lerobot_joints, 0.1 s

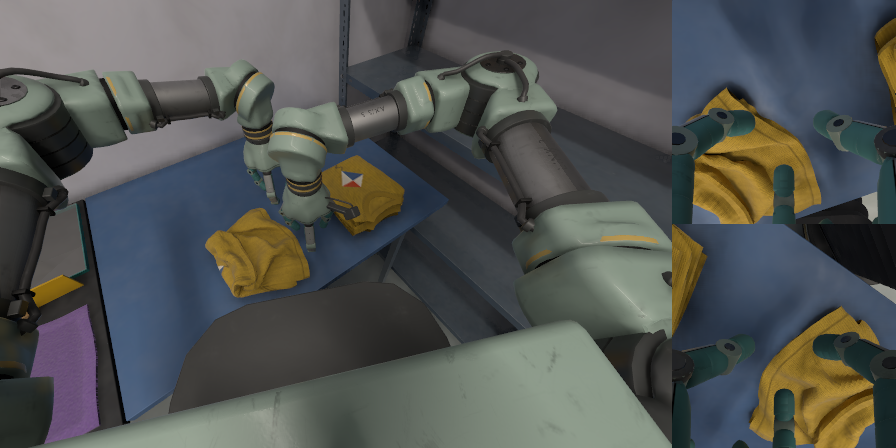R joints 94 18 -97 116 -122 99 132, 404 -20 99, 3 2 -100, -43 90 0, 52, tips 0 -34 147, 29 17 146, -29 17 146. L joints 98 14 -106 79 -106 94 -30, 546 46 97, -4 -1 -100, 42 -91 -1, 51, tips 0 34 147, 29 -17 146, -29 -17 146. Torso joints 326. Base. Head -12 54. Camera 98 -15 550, 57 -12 -82, -20 -98 0
{"right_j1.pos": 93.8, "right_j2.pos": 18.0, "right_j3.pos": -97.1, "right_j4.pos": 115.6, "right_j5.pos": -121.8, "right_j6.pos": 99.0, "right_j7.pos": 131.6, "right_grip.pos": 36, "right_thumb_x.pos": 0.0, "right_thumb_y.pos": -33.9, "right_thumb_z.pos": 146.7, "right_index_x.pos": 29.1, "right_index_y.pos": 16.8, "right_index_z.pos": 146.4, "right_middle_x.pos": -29.2, "right_middle_y.pos": 17.1, "right_middle_z.pos": 146.5, "left_j1.pos": 97.5, "left_j2.pos": 14.2, "left_j3.pos": -105.6, "left_j4.pos": 79.3, "left_j5.pos": -106.2, "left_j6.pos": 93.7, "left_j7.pos": -30.4, "left_grip.pos": 36, "left_thumb_x.pos": 0.0, "left_thumb_y.pos": 34.0, "left_thumb_z.pos": 146.6, "left_index_x.pos": 29.1, "left_index_y.pos": -16.8, "left_index_z.pos": 146.3, "left_middle_x.pos": -29.0, "left_middle_y.pos": -16.8, "left_middle_z.pos": 146.3, "t1.pos": 325.8, "forward.pos": 0.0, "left.pos": 0.0, "turn_left.pos": 0.0, "pan.pos": -11.6, "tilt.pos": 54.4}

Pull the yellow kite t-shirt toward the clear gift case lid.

{"right_j1.pos": 93.4, "right_j2.pos": 17.7, "right_j3.pos": -97.1, "right_j4.pos": 116.3, "right_j5.pos": -122.4, "right_j6.pos": 99.1, "right_j7.pos": 132.8, "right_grip.pos": 31, "right_thumb_x.pos": 0.0, "right_thumb_y.pos": -29.9, "right_thumb_z.pos": 145.2, "right_index_x.pos": 24.6, "right_index_y.pos": 14.3, "right_index_z.pos": 144.9, "right_middle_x.pos": -24.7, "right_middle_y.pos": 14.1, "right_middle_z.pos": 145.0, "left_j1.pos": 97.2, "left_j2.pos": 14.8, "left_j3.pos": -105.8, "left_j4.pos": 79.7, "left_j5.pos": -106.4, "left_j6.pos": 93.3, "left_j7.pos": -30.4, "left_grip.pos": 31, "left_thumb_x.pos": 0.0, "left_thumb_y.pos": 30.0, "left_thumb_z.pos": 145.6, "left_index_x.pos": 24.6, "left_index_y.pos": -14.3, "left_index_z.pos": 145.3, "left_middle_x.pos": -24.5, "left_middle_y.pos": -14.3, "left_middle_z.pos": 145.3, "t1.pos": 325.8, "forward.pos": 0.0, "left.pos": -0.1, "turn_left.pos": 0.0, "pan.pos": -11.7, "tilt.pos": 54.4}
